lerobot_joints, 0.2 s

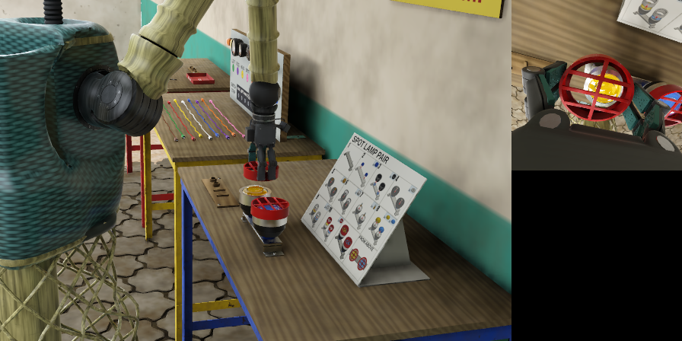R joints 152 14 -5 136 -33 -16 61, 505 -300 157, 1 2 -100, -65 -76 -2, 98. Torso joints 715. Base. Camera -992 -1334 751, 78 55 -31, 58 -81 3
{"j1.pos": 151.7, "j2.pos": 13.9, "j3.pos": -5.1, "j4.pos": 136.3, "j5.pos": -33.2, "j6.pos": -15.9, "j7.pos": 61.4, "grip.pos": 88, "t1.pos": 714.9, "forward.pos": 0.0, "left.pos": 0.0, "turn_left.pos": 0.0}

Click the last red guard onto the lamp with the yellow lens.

{"j1.pos": 151.1, "j2.pos": 13.3, "j3.pos": -7.1, "j4.pos": 138.8, "j5.pos": -35.2, "j6.pos": -13.0, "j7.pos": 62.3, "grip.pos": 79, "t1.pos": 715.4, "forward.pos": -0.1, "left.pos": 0.0, "turn_left.pos": 0.0}
